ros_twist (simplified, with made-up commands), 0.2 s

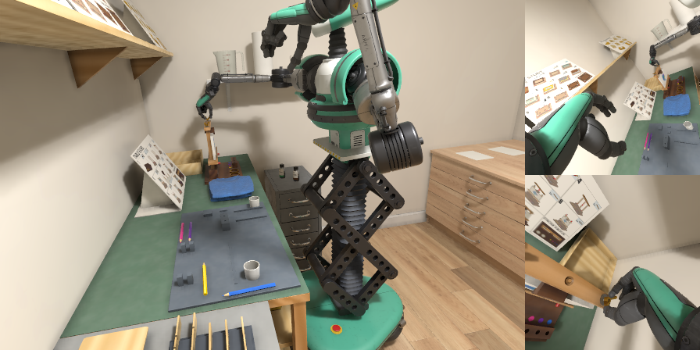R 483 -668 1070, -18 -36 -91, 96 -26 -9, 7, tips 14 31 125, 15 62 126, 6 44 74, -10 40 66, -21 39 59. L 300 303 1326, 30 -40 -87, -51 70 -50, 57, tips 15 -11 124, 23 -83 126, 6 -82 126, -10 -40 66, -21 -39 59. Base. Camera 488 1038 1315, -16 -93 -34, -98 19 -8

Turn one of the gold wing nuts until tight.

right_twist: {linear: {x: -0.002, y: -0.007, z: 0.000}, angular: {x: 0.73, y: -0.45, z: -1.91}}
right_gripper: {position: 0.005}
right_thumb: {thumb_x: 0.000, thumb_y: 0.000, thumb_z: 0.000}
right_index: {index_x: 0.000, index_y: 0.000, index_z: 0.000}
right_middle: {middle_x: 0.000, middle_y: 0.000, middle_z: 0.000}
right_ring: {ring_x: 0.000, ring_y: 0.000, ring_z: 0.000}
right_little: {little_x: 0.000, little_y: 0.000, little_z: 0.000}
left_twist: {linear: {x: 0.000, y: 0.000, z: 0.000}, angular: {x: 0.00, y: 0.00, z: 0.00}}
left_gripper: {position: 0.057}
left_thumb: {thumb_x: 0.000, thumb_y: 0.000, thumb_z: 0.000}
left_index: {index_x: 0.000, index_y: 0.000, index_z: 0.000}
left_middle: {middle_x: 0.000, middle_y: 0.000, middle_z: 0.000}
left_ring: {ring_x: 0.000, ring_y: 0.000, ring_z: 0.000}
left_little: {little_x: 0.000, little_y: 0.000, little_z: 0.000}
cmd_vel: {linear: {x: 0.000, y: 0.000}, angular: {z: 0.00}}
